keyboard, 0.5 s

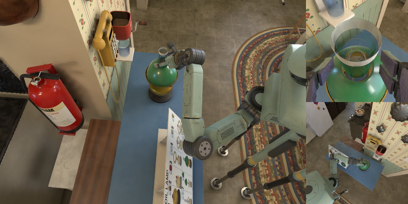R 56 841 714, -45 71 53, 77 1 64, 80. Base. Camera 1153, 0 87 49, 100 0 0

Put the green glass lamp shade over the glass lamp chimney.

> d14 r22 s16
